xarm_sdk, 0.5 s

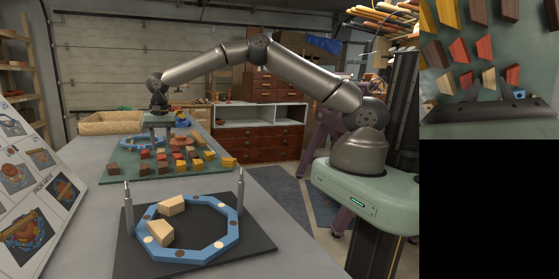R 628 -286 50, 0 0 -100, 100 -4 0, 42. Base. Camera 646 517 293, -24 -93 -27, -97 24 1
arm.set_servo_cartesian([628.4, -286.0, 50.3, 179.7, 0.0, 87.7])
arm.set_gripper_position(325)
base.move(0.0, 0.0, 0.0)

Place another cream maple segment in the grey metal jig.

arm.set_servo_cartesian([628.3, -286.0, 33.5, 179.7, 0.0, 87.7])
base.move(0.0, 0.1, 0.0)
